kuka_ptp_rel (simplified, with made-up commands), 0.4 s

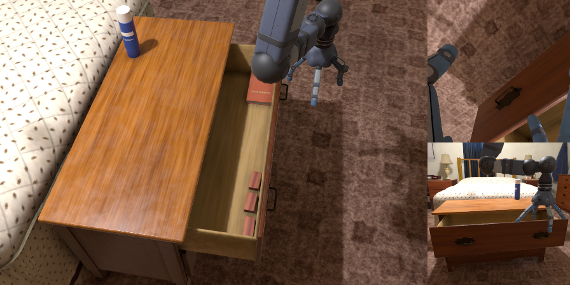R joints 83 -27 123 6 -96 -125, 11 -142 205, 1 0 -100, 82 57 1, 139, tips 0 -78 147, 115 0 129, 0 77 147, -114 0 129. Torso joints 497. Base. Camera -480 729 1158, 46 -40 -80, -70 -71 -5

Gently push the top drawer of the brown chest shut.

PTP_REL {A1 7.57, A2 1.39, A3 -11.18, A4 -4.71, A5 9.77, A6 -2.88}
GRIP(149.7)
SET_thumb({thumb_x 0.0, thumb_y -4.7, thumb_z 0.0})
SET_middle({middle_x 0.0, middle_y 4.5, middle_z -0.1})
